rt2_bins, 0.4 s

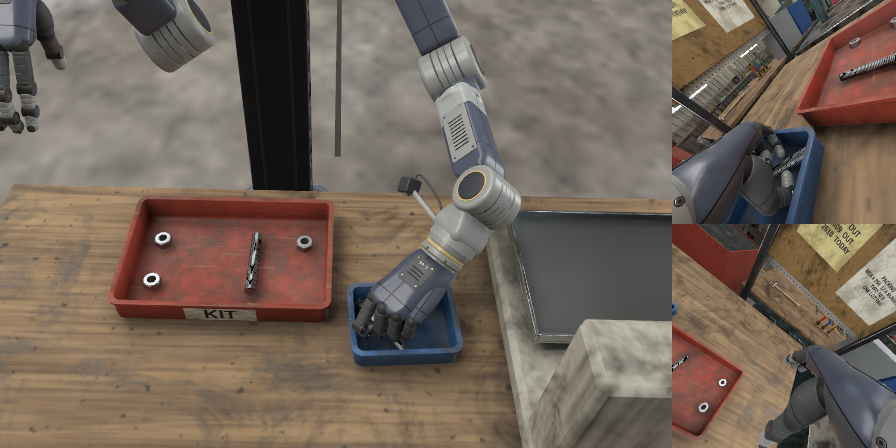R 561 -189 314, 0 0 -100, 100 0 0, 96, tips 15 -12 123, 21 106 124, 4 106 125, -13 107 122, -28 104 102. L 684 221 6, 16 -18 -97, -65 72 -24, 11, tips 17 -28 107, 19 -63 108, 6 -45 63, -10 -42 56, -22 -42 51. Camera 1160 158 756, -67 0 -74, -2 100 1

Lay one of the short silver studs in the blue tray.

0 128 128 128 128 128 128 0 128 128 128 128 128 128 128 128 128 128 128 128 128 128 128 128 128 137 128 128 128 219 128 128 127 128 128 128 128 128 128 128 128 128 128 128 128
